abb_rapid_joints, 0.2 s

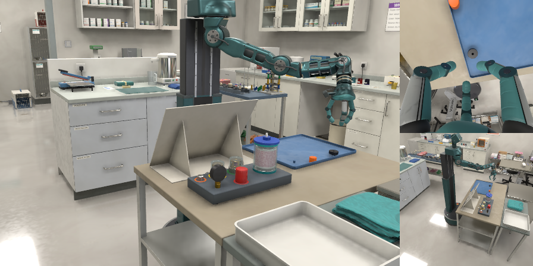R joints -43 63 37 -39 -90 -105, 563 361 167, 0 0 -100, -82 57 0, 48, tips 0 -32 153, 28 16 152, -28 16 152. Torso joints 725. Base. Camera 1679 -802 508, -88 40 -26, 41 91 1
MoveAbsJ [-43.4,63.2,36.8,-39.2,-90.2,-105.2], vmax, fine, tool0;
g_MoveTo 47.5;
Set_thumb [0.0,-32.3,152.5];
Set_index [27.7,16.0,152.4];
Set_middle [-27.6,15.9,152.2];
Set_torso [725.2];
Set_base [0.0,0.0,0.0];

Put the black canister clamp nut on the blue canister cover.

MoveAbsJ [-43.7,62.9,37.3,-39.3,-90.7,-105.0], vmax, fine, tool0;
g_MoveTo 47.8;
Set_thumb [0.0,-32.8,152.5];
Set_index [28.7,16.6,152.3];
Set_middle [-27.8,15.7,152.2];
